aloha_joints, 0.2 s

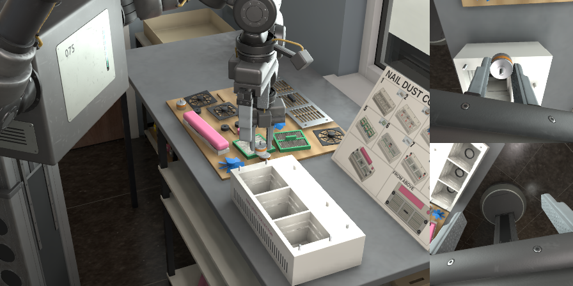R joints 148 -1 -146 96 -28 53 -173, 518 -99 434, 0 0 -100, 0 -100 0, 110. L joints 97 37 -113 119 -71 -4 106, 445 254 144, 0 0 -100, 91 42 0, 30. Torso joints 765. Base. Camera 752 -1014 988, -27 80 -54, 95 31 -1
[1.699, 0.649, -1.979, 2.084, -1.234, -0.073, 1.842, 0.28, 2.592, -0.015, -2.549, 1.684, -0.486, 0.923, -3.014, 1.00, 0.765, 0.000, 0.000, 0.000]

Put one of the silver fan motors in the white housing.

[1.676, 0.492, -1.955, 1.979, -1.228, -0.048, 1.778, 0.01, 2.592, -0.013, -2.549, 1.685, -0.486, 0.922, -3.014, 1.00, 0.765, 0.000, 0.000, 0.000]
